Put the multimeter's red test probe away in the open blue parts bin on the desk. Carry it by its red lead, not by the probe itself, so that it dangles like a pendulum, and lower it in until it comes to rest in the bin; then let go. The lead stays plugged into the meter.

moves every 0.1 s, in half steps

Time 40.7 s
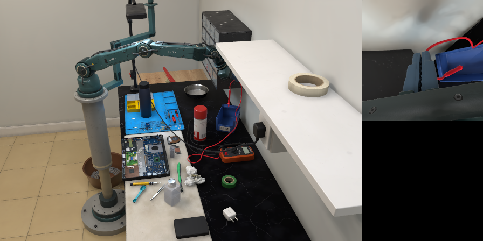C532 R569679633562574528475552418001

hold
hold
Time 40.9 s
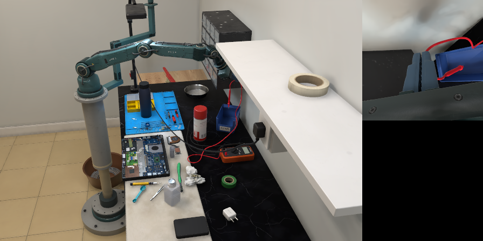C532 R569679633562574528475552418001

R500508500
R500520500503502500500
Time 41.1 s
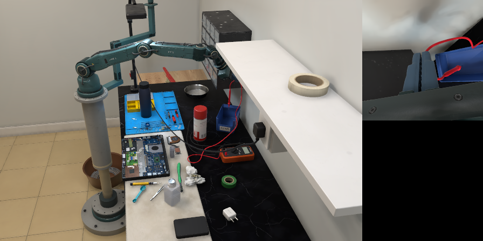C532 R569680633562574528475552418001

R501538502504504502500
R501554502504506502500
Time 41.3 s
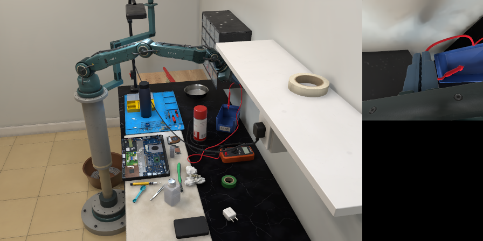C532 R569683633562573528474553419001

R500570503504506502500
R500578503505506503500
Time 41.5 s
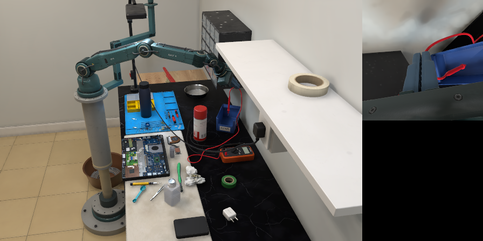C532 R569691634562573528471554421001

R500580503505508503500
R500576500505508503500
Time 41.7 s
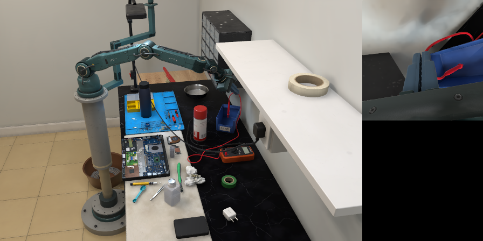C532 R569699634562574528469555423001

R498562494504506502500
R496550483503504503500
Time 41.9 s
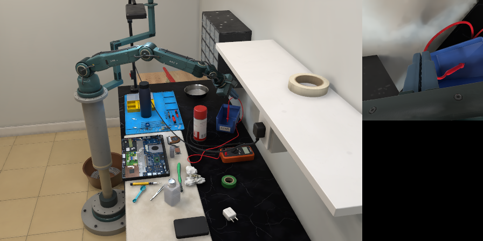C532 R569705633561574528467556424001

R489534465500504503500
R482526450498504504500
